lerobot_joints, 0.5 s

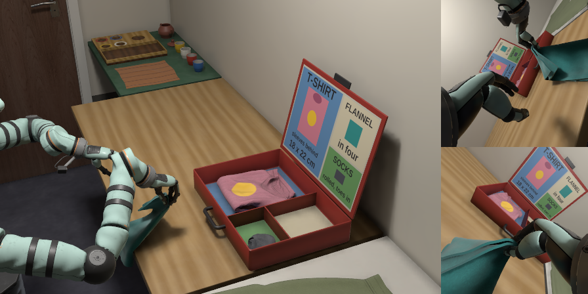R joints 80 39 -39 97 72 -110 94, 653 -92 895, 10 7 -99, 99 -4 10, 0, tips 13 29 106, 18 42 105, 4 41 105. L joints 69 57 -42 134 54 -96 80, 548 101 911, 48 0 -88, -79 44 -43, 40, tips 13 -13 104, 18 -66 106, 3 -66 105. Torso joints 124. Base. Camera 291 -1420 1882, 32 80 -51, 92 -38 -2
{"right_j1.pos": 79.9, "right_j2.pos": 39.3, "right_j3.pos": -38.7, "right_j4.pos": 96.8, "right_j5.pos": 72.3, "right_j6.pos": -110.4, "right_j7.pos": 94.2, "right_grip.pos": 0, "right_thumb_x.pos": 13.2, "right_thumb_y.pos": 28.8, "right_thumb_z.pos": 105.9, "right_index_x.pos": 17.9, "right_index_y.pos": 42.0, "right_index_z.pos": 105.5, "right_middle_x.pos": 4.1, "right_middle_y.pos": 41.1, "right_middle_z.pos": 105.5, "left_j1.pos": 68.5, "left_j2.pos": 56.5, "left_j3.pos": -42.1, "left_j4.pos": 134.4, "left_j5.pos": 54.1, "left_j6.pos": -95.8, "left_j7.pos": 79.9, "left_grip.pos": 49, "left_thumb_x.pos": 12.7, "left_thumb_y.pos": -13.3, "left_thumb_z.pos": 104.1, "left_index_x.pos": 18.1, "left_index_y.pos": -65.6, "left_index_z.pos": 105.5, "left_middle_x.pos": 3.3, "left_middle_y.pos": -65.9, "left_middle_z.pos": 105.2, "t1.pos": 123.8, "forward.pos": 0.0, "left.pos": 0.0, "turn_left.pos": 0.0}

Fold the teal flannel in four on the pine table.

{"right_j1.pos": 80.1, "right_j2.pos": 37.4, "right_j3.pos": -39.3, "right_j4.pos": 86.6, "right_j5.pos": 70.5, "right_j6.pos": -105.3, "right_j7.pos": 87.5, "right_grip.pos": 0, "right_thumb_x.pos": 19.2, "right_thumb_y.pos": 72.4, "right_thumb_z.pos": 79.7, "right_index_x.pos": 14.5, "right_index_y.pos": 15.2, "right_index_z.pos": 89.1, "right_middle_x.pos": 4.2, "right_middle_y.pos": 27.7, "right_middle_z.pos": 97.1, "left_j1.pos": 67.3, "left_j2.pos": 55.4, "left_j3.pos": -43.4, "left_j4.pos": 134.4, "left_j5.pos": 50.5, "left_j6.pos": -95.1, "left_j7.pos": 79.4, "left_grip.pos": 50, "left_thumb_x.pos": 12.8, "left_thumb_y.pos": -13.1, "left_thumb_z.pos": 104.1, "left_index_x.pos": 18.0, "left_index_y.pos": -65.7, "left_index_z.pos": 105.5, "left_middle_x.pos": 3.3, "left_middle_y.pos": -65.9, "left_middle_z.pos": 105.1, "t1.pos": 123.9, "forward.pos": -0.1, "left.pos": 0.2, "turn_left.pos": 0.0}
